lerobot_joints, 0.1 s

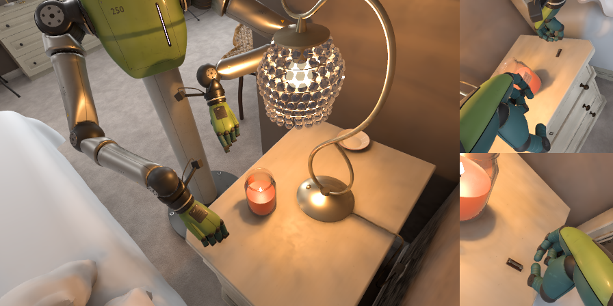R joints 42 9 -48 66 34 -55 3, 637 -3 787, 0 0 -100, 82 58 0, 0, tips 18 37 107, 19 56 108, 6 44 74, -10 40 66, -21 39 60. L joints 46 46 -80 132 16 -86 81, 401 118 874, 0 -1 -100, -100 3 0, 29, tips 16 -16 107, 16 -77 108, 6 -44 74, -10 -40 66, -21 -39 60. Camera 1012 19 1465, -69 13 -71, 33 93 -15
{"right_j1.pos": 41.7, "right_j2.pos": 9.3, "right_j3.pos": -48.2, "right_j4.pos": 66.2, "right_j5.pos": 33.5, "right_j6.pos": -54.6, "right_j7.pos": 2.5, "right_grip.pos": 0, "right_thumb_x.pos": 17.8, "right_thumb_y.pos": 37.5, "right_thumb_z.pos": 106.5, "right_index_x.pos": 19.0, "right_index_y.pos": 56.4, "right_index_z.pos": 108.1, "right_middle_x.pos": 6.1, "right_middle_y.pos": 43.5, "right_middle_z.pos": 74.5, "right_ring_x.pos": -9.7, "right_ring_y.pos": 40.1, "right_ring_z.pos": 66.5, "right_little_x.pos": -20.9, "right_little_y.pos": 39.3, "right_little_z.pos": 60.0, "left_j1.pos": 45.5, "left_j2.pos": 46.0, "left_j3.pos": -79.7, "left_j4.pos": 132.3, "left_j5.pos": 15.8, "left_j6.pos": -86.4, "left_j7.pos": 80.7, "left_grip.pos": 30, "left_thumb_x.pos": 16.0, "left_thumb_y.pos": -16.3, "left_thumb_z.pos": 107.0, "left_index_x.pos": 16.1, "left_index_y.pos": -77.0, "left_index_z.pos": 107.6, "left_middle_x.pos": 6.3, "left_middle_y.pos": -43.5, "left_middle_z.pos": 73.9, "left_ring_x.pos": -9.5, "left_ring_y.pos": -40.0, "left_ring_z.pos": 66.0, "left_little_x.pos": -21.2, "left_little_y.pos": -39.2, "left_little_z.pos": 59.7}

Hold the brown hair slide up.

{"right_j1.pos": 41.5, "right_j2.pos": 9.4, "right_j3.pos": -48.1, "right_j4.pos": 66.5, "right_j5.pos": 33.3, "right_j6.pos": -54.3, "right_j7.pos": 2.7, "right_grip.pos": 0, "right_thumb_x.pos": 17.7, "right_thumb_y.pos": 37.3, "right_thumb_z.pos": 107.0, "right_index_x.pos": 19.0, "right_index_y.pos": 56.4, "right_index_z.pos": 108.2, "right_middle_x.pos": 6.1, "right_middle_y.pos": 44.3, "right_middle_z.pos": 74.1, "right_ring_x.pos": -9.8, "right_ring_y.pos": 40.2, "right_ring_z.pos": 66.2, "right_little_x.pos": -20.6, "right_little_y.pos": 39.3, "right_little_z.pos": 60.1, "left_j1.pos": 45.5, "left_j2.pos": 46.0, "left_j3.pos": -79.6, "left_j4.pos": 132.2, "left_j5.pos": 15.9, "left_j6.pos": -86.4, "left_j7.pos": 80.6, "left_grip.pos": 30, "left_thumb_x.pos": 16.0, "left_thumb_y.pos": -16.5, "left_thumb_z.pos": 107.1, "left_index_x.pos": 16.1, "left_index_y.pos": -76.9, "left_index_z.pos": 107.6, "left_middle_x.pos": 6.3, "left_middle_y.pos": -43.5, "left_middle_z.pos": 74.1, "left_ring_x.pos": -9.5, "left_ring_y.pos": -40.0, "left_ring_z.pos": 66.1, "left_little_x.pos": -21.0, "left_little_y.pos": -39.2, "left_little_z.pos": 59.0}
